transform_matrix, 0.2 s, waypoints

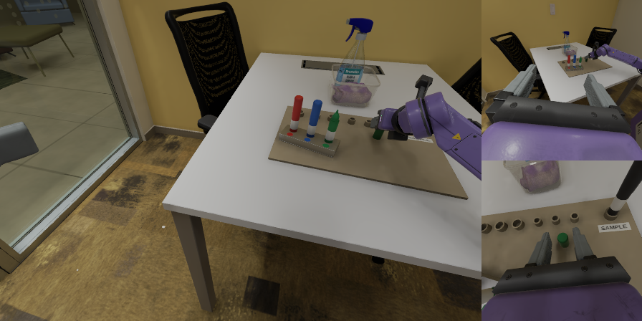R 556 -579 781, 71 -42 -57, -51 -86 0, 43. L 378 139 1024, 57 -82 -8, -81 -55 -20, 94. Base. Camera 131 -25 1126, 73 -22 -65, -29 -96 0
right matrix: 0.493 -0.507 0.707 0.556 -0.290 -0.862 -0.416 -0.579 0.820 0.000 -0.572 0.781; gripper: 0.043
left matrix: -0.123 -0.810 0.573 0.378 -0.180 -0.550 -0.816 0.139 0.976 -0.203 -0.078 1.024; gripper: 0.094
base: 0.000 0.000 0.000

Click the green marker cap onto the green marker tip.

right matrix: 0.493 -0.503 0.710 0.567 -0.288 -0.864 -0.413 -0.585 0.821 -0.001 -0.570 0.767
left matrix: -0.123 -0.810 0.573 0.378 -0.179 -0.550 -0.816 0.139 0.976 -0.203 -0.078 1.024
